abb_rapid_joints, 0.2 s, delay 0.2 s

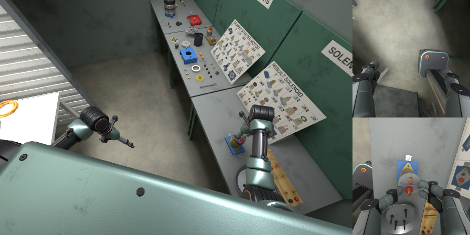R joints 12 -1 87 -7 -94 50, 505 -252 945, 8 -10 -99, 63 -77 13, 31, tips 0 -25 145, 12 23 146, -12 23 147. L joints -27 44 123 38 -88 113, 293 359 979, 0 0 -100, 0 -100 0, 126, tips 0 75 145, 12 -74 147, -12 -74 147. Torso joints 915. Base. Camera 117 18 1660, 49 12 -86, 25 -97 0
T_ROB_R: MoveAbsJ [12.3,-1.1,86.7,-6.6,-94.2,50.0], vmax, fine, tool0;
T_ROB_R: g_MoveTo 30.8;
T_ROB_R: Set_thumb [0.0,-24.7,145.2];
T_ROB_R: Set_index [11.5,23.2,146.3];
T_ROB_R: Set_middle [-11.5,23.3,146.7];
T_ROB_L: MoveAbsJ [-26.9,44.4,123.3,38.5,-88.3,112.7], vmax, fine, tool0;
T_ROB_L: g_MoveTo 126.1;
T_ROB_L: Set_thumb [0.0,75.1,145.4];
T_ROB_L: Set_index [11.5,-74.1,146.5];
T_ROB_L: Set_middle [-11.5,-74.1,146.5];
Set_torso [915.1];
Set_base [0.0,0.0,0.0];

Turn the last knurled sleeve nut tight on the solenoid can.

T_ROB_R: MoveAbsJ [11.8,-0.1,87.4,0.8,-91.9,-4.7], vmax, fine, tool0;
T_ROB_R: g_MoveTo 31.3;
T_ROB_R: Set_index [11.5,23.4,146.3];
T_ROB_R: Set_middle [-11.5,23.1,146.6];
Set_base [-0.1,0.0,0.0];
